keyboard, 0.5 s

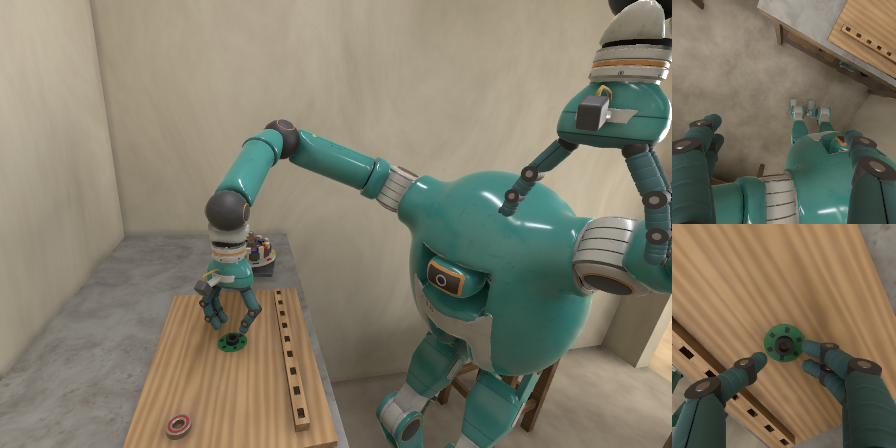R -174 425 554, 0 100 0, -95 0 31, 37, tips 0 -27 146, 12 27 147, -12 28 147. L 279 106 353, 0 100 0, -60 0 80, 126, tips 0 75 145, 12 -74 147, -12 -74 147. Base. Camera 1286, 3 34 94, 100 -8 0

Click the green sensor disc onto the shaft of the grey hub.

R> f29 x12 thumb 0 3 0 index 0 -3 -1 middle 0 -3 0
